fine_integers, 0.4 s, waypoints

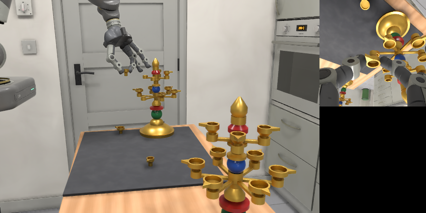R 528 165 288, 23 -31 -92, 79 61 0, 20, tips 0 -22 176, 30 96 176, 0 21 178, -30 95 176. Base. Camera 616 -1077 438, 4 97 -25, 100 -5 -2
52777,16502,28754,12316,24927,-2517,2002,0,-2191,17599,3034,9589,17555,0,2141,17824,-3034,9534,17580,0,0,0

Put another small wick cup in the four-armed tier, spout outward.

60086,16168,30607,11266,25247,-2246,535,0,-1328,17309,3034,9523,17586,0,861,17330,-3034,9555,17573,-2,0,0
